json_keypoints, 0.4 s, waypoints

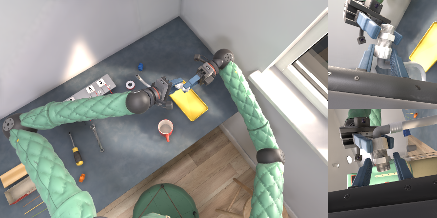R 692 143 349, -83 55 -6, 9 2 -100, 44. L 697 178 350, 73 -53 -43, -45 10 -89, 32. Base. Camera 349 121 1125, 28 10 -96, 32 -95 0
{"right": {"points": [791.4, 76.3, 356.7, 688.9, 142.1, 381.2, 694.6, 143.5, 317.3]}, "left": {"points": [608.9, 241.5, 401.7, 685.0, 180.6, 327.1, 708.3, 175.4, 373.0]}, "base": [0.0, 0.0, 0.000]}

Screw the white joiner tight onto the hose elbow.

{"right": {"points": [765.4, 49.9, 354.5, 686.9, 142.2, 381.8, 692.4, 143.5, 317.9]}, "left": {"points": [609.7, 240.1, 405.0, 691.2, 177.7, 341.9, 700.7, 175.7, 359.4]}, "base": [0.1, 0.1, 0.001]}
